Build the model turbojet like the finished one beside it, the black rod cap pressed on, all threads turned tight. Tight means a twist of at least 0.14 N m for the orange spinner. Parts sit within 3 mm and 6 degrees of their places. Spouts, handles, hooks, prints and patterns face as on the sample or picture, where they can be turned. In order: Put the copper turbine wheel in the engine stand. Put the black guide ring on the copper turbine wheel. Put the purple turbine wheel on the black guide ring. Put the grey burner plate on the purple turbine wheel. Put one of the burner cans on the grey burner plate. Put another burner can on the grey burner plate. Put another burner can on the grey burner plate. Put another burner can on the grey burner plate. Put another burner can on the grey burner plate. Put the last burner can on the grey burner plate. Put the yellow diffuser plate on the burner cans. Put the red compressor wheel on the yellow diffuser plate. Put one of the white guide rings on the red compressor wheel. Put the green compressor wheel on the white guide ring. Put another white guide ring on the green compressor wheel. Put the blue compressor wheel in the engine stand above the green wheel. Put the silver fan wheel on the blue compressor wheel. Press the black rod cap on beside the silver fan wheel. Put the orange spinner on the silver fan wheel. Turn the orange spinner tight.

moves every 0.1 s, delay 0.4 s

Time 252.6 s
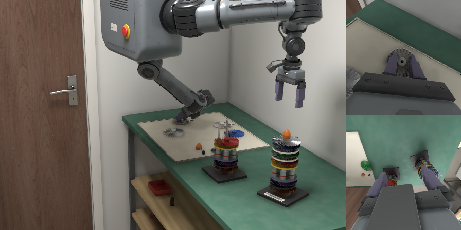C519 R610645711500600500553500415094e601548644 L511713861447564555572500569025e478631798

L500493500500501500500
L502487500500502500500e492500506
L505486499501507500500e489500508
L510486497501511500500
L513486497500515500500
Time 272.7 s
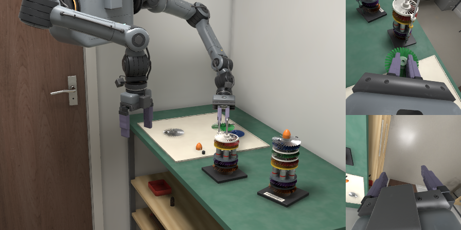C519 R475645637500600500437500422094e409548623 L555681758491564424401501513019e530585859

L497465463500518500500
L497469462500518500500
L498476461500518501500
L498484460500517501500
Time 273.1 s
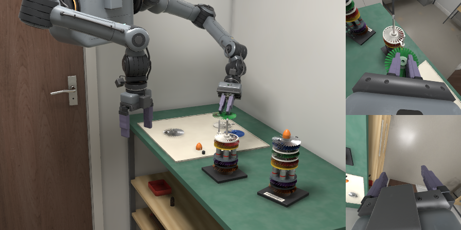C519 R475645637500600500437500422094e409548623 L553664743471565430408501539019e537587850

L498495462501515500500e518491440
L498504467501512500500e514485446
L500510479500507499500e508488466
L500514491500503499500e503494484
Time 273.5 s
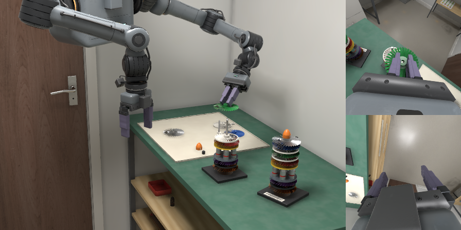C519 R475645637500600500437500422094e409548623 L553650726452564440422501563019e547590830

L500510499500501500500e501498495
L501503500
hold
hold
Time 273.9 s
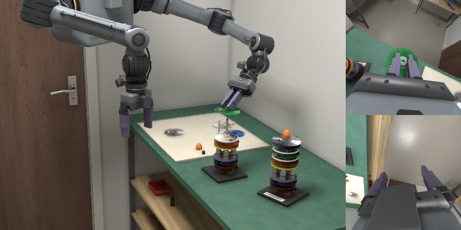C519 R475645636500600500437500422094e409548623 L552650712442564450435500576019e553585807

L500501500
L500503500
L499505500
L499505500
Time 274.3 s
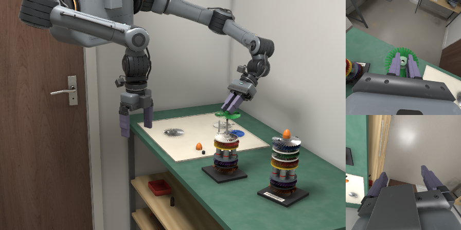C519 R475645637500600500437500422094e409548623 L552653712442564451436500576019e553585806

L500505500
L500506500501500499500
L500506500502500497500
L499505500503500496500
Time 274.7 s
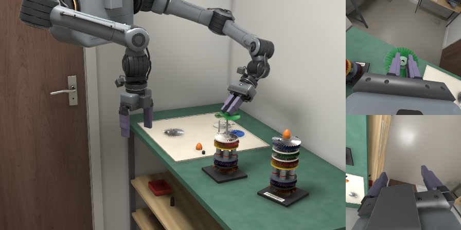C519 R475645637500600500437500422094e409548623 L552655712442564451436500576019e553585806

L499505500503500496500
L499505499502500497500
L499504499501500500500
L500503500500500502500
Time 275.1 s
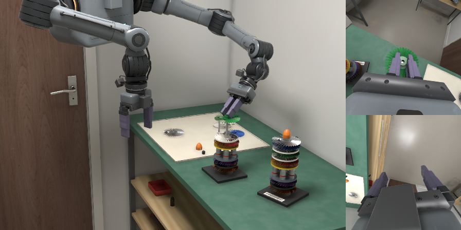C519 R475645637500600500437500422094e409548623 L552657712444567452436501576019e553586805

L500503500498500503500
L500504501497500503500
L500505501497500503500
L500504500497500503500
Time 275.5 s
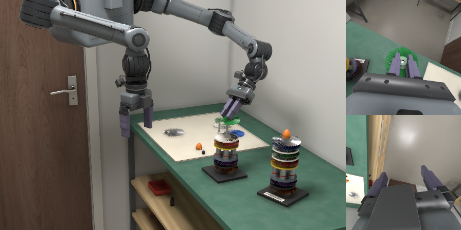C519 R475645637500600500437500422094e409548623 L552659712445570454435500576019e553586805

hold
hold
L500500500
hold
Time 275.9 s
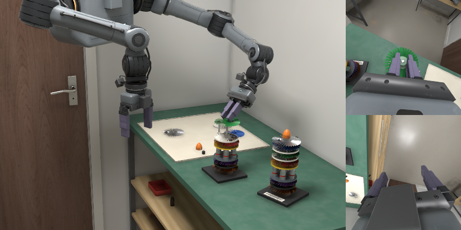C519 R475645637500600500437500422094e409548623 L552661712442565451436500576019e552587804

L500502500
L500507500
L500514500
L500521500
L500523500e499502491
L500519500e500500493
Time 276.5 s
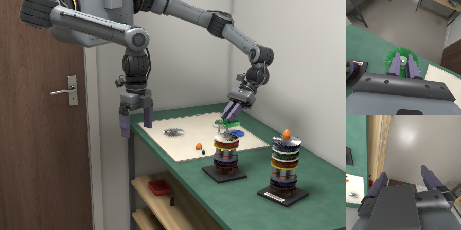C519 R475645637500600500437500422094e409548623 L552661712442564450435500576019e552588804

L500512500500500500515e499500495
L500506500
hold
hold
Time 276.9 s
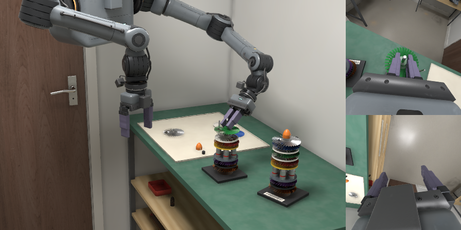C519 R475645637500600500437500422094e409548623 L552669712442564450436500576019e551590800

hold
hold
hold
hold
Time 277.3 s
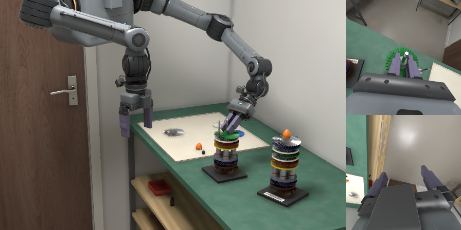C519 R475645637500600500437500422094e409548623 L552673712442564450436500576019e551590799

L505496505
L511491510e505487507
L518488520500498500500e509479516
L520489530500497500500e507478526
L514498541500494500500
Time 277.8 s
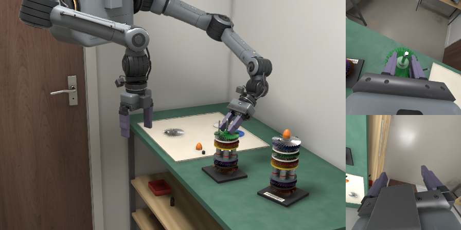C519 R475645637500600500437500422094e409548623 L552673712442564450436500576034e551590799

L506508546500492500500
L501514550500491500500
L501515549500490500500
L501515549500490500500
